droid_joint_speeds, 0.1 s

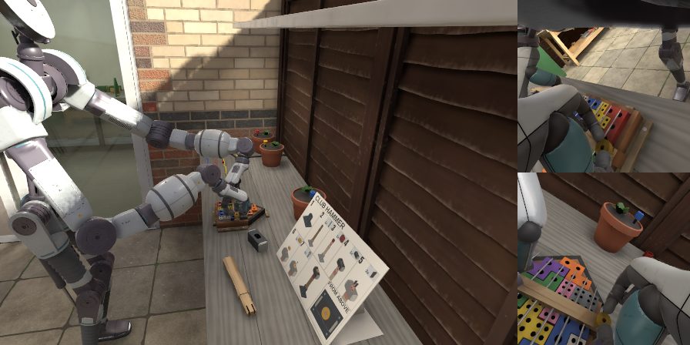R joints 31 15 -30 94 5 -76 36, 713 -91 828, 0 2 -100, 100 -8 0, 7, tips 24 38 133, 26 76 135, 8 56 80. L joints 57 15 -43 54 76 -95 -100, 718 85 826, 1 0 -100, 55 84 1, 8, tips 25 -38 133, 26 -77 135, 9 -55 81. Torso joints 562. Base. Camera 570 -1225 1571, 19 89 -42, 98 -20 2

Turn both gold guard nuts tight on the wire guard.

[0.01, -0.04, 0.00, -0.03, -0.07, -0.07, 0.06, 1.00, 0.000, 0.000, 0.000, 0.000, 0.000, 0.000, 0.000, 0.000, 0.000, 0.03, -0.03, -0.03, -0.06, -0.01, -0.05, -0.08, 1.00, 0.000, 0.000, 0.000, 0.010, -0.001, 0.000, 0.000, 0.000, 0.000, 0.000, 0.000, 0.000, 0.00]
